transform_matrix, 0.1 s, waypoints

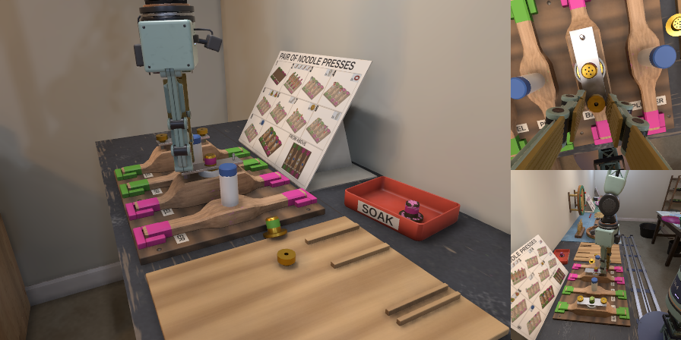R 548 -34 99, 0 0 -100, -34 -94 0, 35. Camera 398 -697 329, 38 85 -37, 90 -42 -3
matrix: 0.940 -0.342 0.003 0.548 -0.342 -0.940 0.004 -0.034 0.001 -0.004 -1.000 0.099; gripper: 0.035

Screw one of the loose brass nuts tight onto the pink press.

matrix: 0.990 0.140 0.000 0.548 0.140 -0.990 -0.002 -0.034 0.000 0.002 -1.000 0.099
